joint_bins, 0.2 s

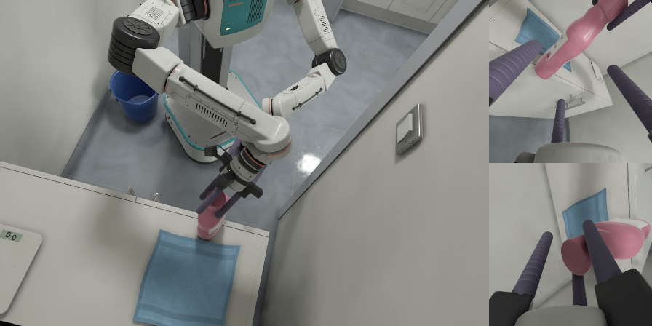R joints 126 42 54 82 27 126 93, 705 -478 245, 12 -73 -67, -91 18 -36, 57. L joints 60 6 108 92 20 32 83, 622 -334 139, 45 -88 -17, -38 -35 86, 116. Torso joints 621. Camera 898 -626 1046, -28 33 -90, 53 84 14

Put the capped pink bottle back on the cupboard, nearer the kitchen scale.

128 128 128 128 128 128 128 100 128 128 128 129 128 128 128 255 128
